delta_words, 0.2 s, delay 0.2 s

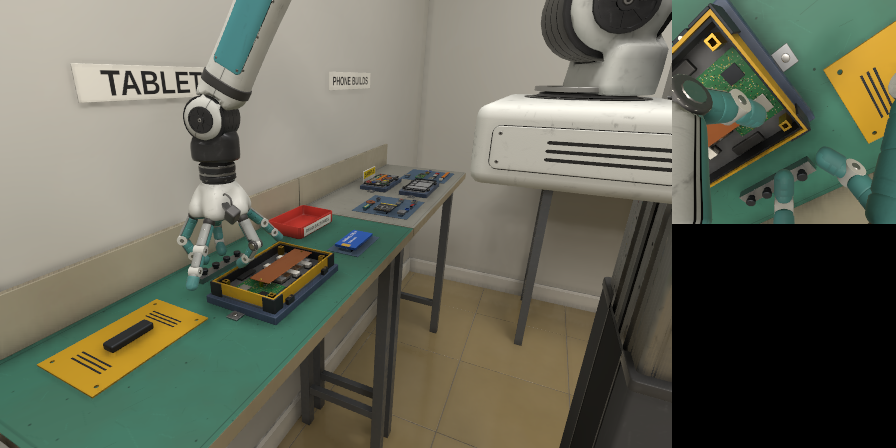R -199 313 649, -1 100 -1, -88 0 47, 55, tips 0 -35 137, 112 -37 129, 21 29 137, -21 29 137, -112 -36 129. Base. Camera 401, 0 35 94, 100 -1 0

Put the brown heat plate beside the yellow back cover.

R right 69 away 59 ccw 1 open 1t500500501i501500500m500500500r500500500l500500500 B500500500
